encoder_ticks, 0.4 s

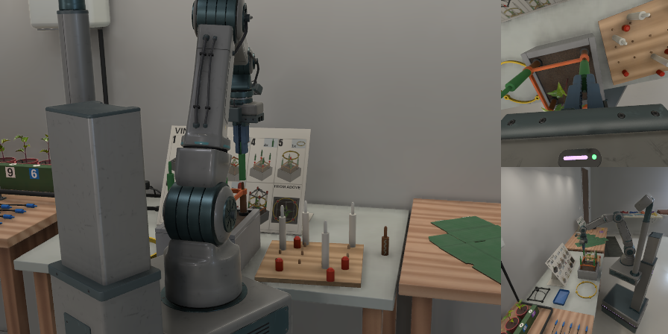R joints -26 19 13 96 -5 65 21, 457 294 1022, 1 1 -100, 33 -94 0, 7. Torso joints 461. Base. Camera -651 -845 1367, 69 69 -24, 70 -71 -3
1747,2267,2193,3142,1996,2783,2285,7,461,0,0,2048

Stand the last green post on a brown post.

1744,2289,2190,3172,1989,2731,2291,0,461,0,0,2048
